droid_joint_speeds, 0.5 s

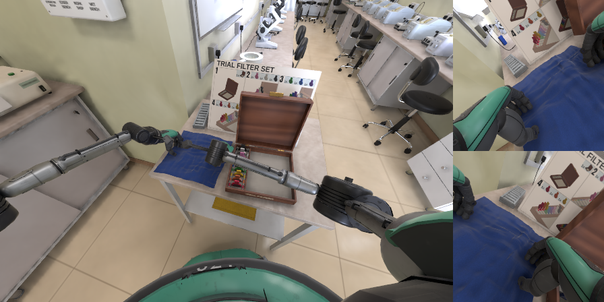R joints 42 20 -65 95 5 -84 86, 501 -24 16, 6 10 -99, 93 -37 2, 35, tips 15 21 125, 21 71 126, 4 71 125, -12 72 122, -28 74 109. L joints 62 43 -78 79 67 -37 13, 581 152 15, -3 -10 -99, -89 46 -2, 35, tips 15 -21 124, 21 -71 126, 4 -72 125, -12 -71 122, -28 -74 110. Torso joints 297. Base. Head -7 46. Camera 109 -10 547, 63 -9 -77, -13 -99 1

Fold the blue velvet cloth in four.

[0.00, 0.00, 0.00, 0.00, 0.00, 0.00, 0.00, 0.82, 0.001, 0.013, 0.000, 0.000, -0.017, 0.000, 0.000, -0.015, 0.000, 0.000, -0.015, 0.000, 0.002, -0.018, 0.000, 0.00, 0.00, 0.00, 0.00, 0.00, 0.00, 0.00, 0.78, 0.000, -0.009, 0.000, 0.000, 0.017, 0.000, 0.000, 0.012, -0.002, 0.000, 0.019, 0.000, 0.002, 0.017, 0.000, 0.000, 0.000, 0.000, 0.000, 0.00, 0.00]
